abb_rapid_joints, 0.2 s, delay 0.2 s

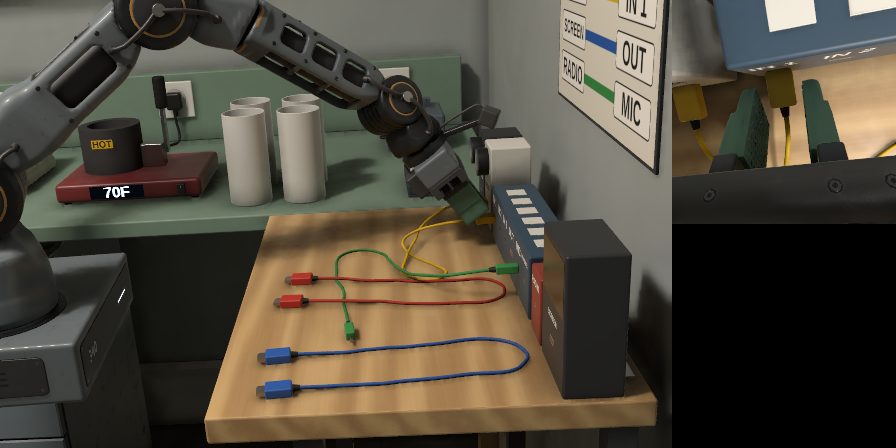R joints -15 44 80 -29 24 42, 695 130 59, 59 -5 -81, -7 -100 1, 29. Torso joints 406. Camera 486 -998 442, 1 94 -33, 100 -4 -7
MoveAbsJ [-14.8,44.2,79.9,-28.5,24.1,41.6], vmax, fine, tool0;
g_MoveTo 28.6;
Set_torso [406.1];

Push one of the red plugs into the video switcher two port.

MoveAbsJ [-11.8,35.2,91.2,-9.3,18.4,12.4], vmax, fine, tool0;
g_MoveTo 33.6;
